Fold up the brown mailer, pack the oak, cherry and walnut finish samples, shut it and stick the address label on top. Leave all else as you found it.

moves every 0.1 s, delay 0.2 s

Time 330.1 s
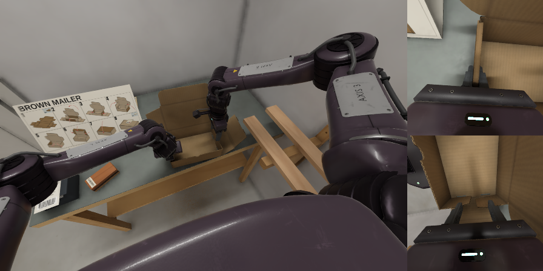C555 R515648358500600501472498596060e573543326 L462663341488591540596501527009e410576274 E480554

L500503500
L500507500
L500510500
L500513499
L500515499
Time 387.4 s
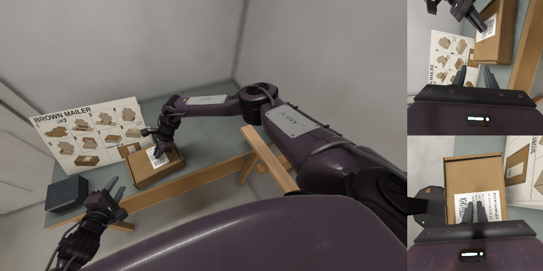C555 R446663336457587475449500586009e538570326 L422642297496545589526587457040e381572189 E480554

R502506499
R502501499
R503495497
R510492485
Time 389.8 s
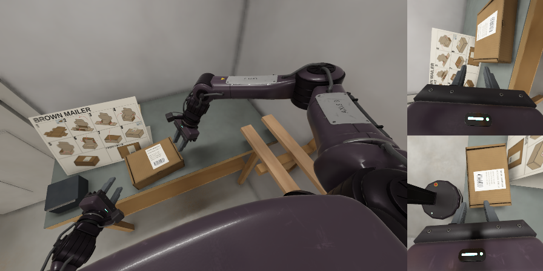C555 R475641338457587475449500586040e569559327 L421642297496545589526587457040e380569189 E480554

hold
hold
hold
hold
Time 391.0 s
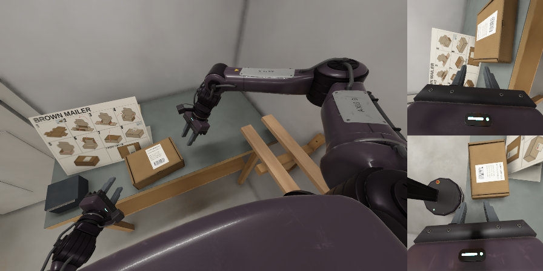C555 R483636340457587474449500586040e577555325 L421642297496545589526587457040e380569189 E480554

hold
hold
hold
hold
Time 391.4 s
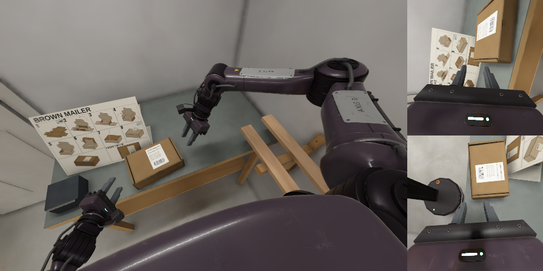C555 R483636340457587474448500586040e577555325 L421642297496545589526587457040e380569189 E480554

done
